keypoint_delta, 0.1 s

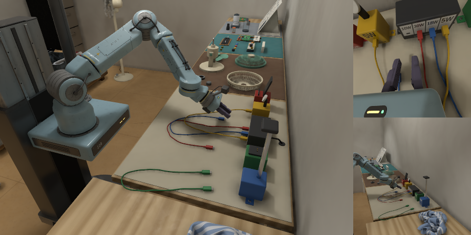R 195 541 808, 78 58 -23, -29 0 -96, 24. Base. Camera 608, -1 56 83, 100 2 0

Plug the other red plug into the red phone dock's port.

R464502464500502502500502502 B500500500
